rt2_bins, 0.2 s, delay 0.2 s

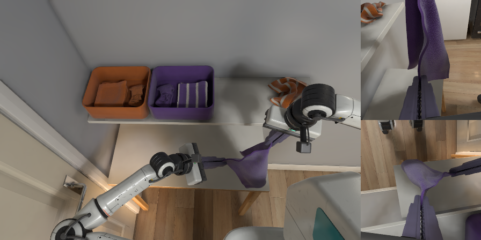R 404 4 1220, 11 14 -98, 24 96 17, 3. L 387 144 1077, 30 -72 -63, -95 -29 -12, 3. Base. Camera 61 202 1923, 51 11 -86, 6 -99 -8

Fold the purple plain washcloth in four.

0 127 126 124 133 132 104 245 128 135 133 141 127 126 245 128 128 128
